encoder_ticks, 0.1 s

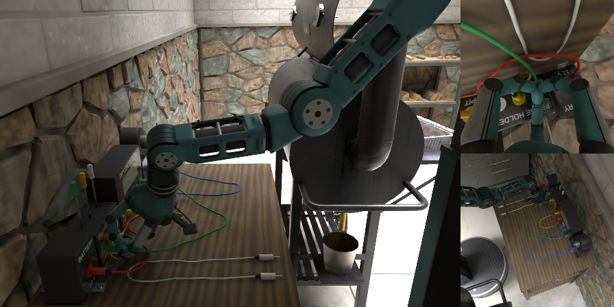R joints -3 35 50 -19 -77 -33, 667 15 917, 63 16 -76, 49 67 55, 0, tips 0 -11 138, 10 6 138, -1 0 133. Torso joints 814. Base. Camera 493 625 1354, -8 -93 -37, -100 9 -2
2013,2445,2614,1829,1175,1676,0,0,-11,138,10,6,138,-1,0,133,814,0,0,2048

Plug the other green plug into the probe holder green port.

2018,2504,2495,1827,1238,1698,25,0,16,113,-21,-12,101,21,-13,105,813,0,0,2048
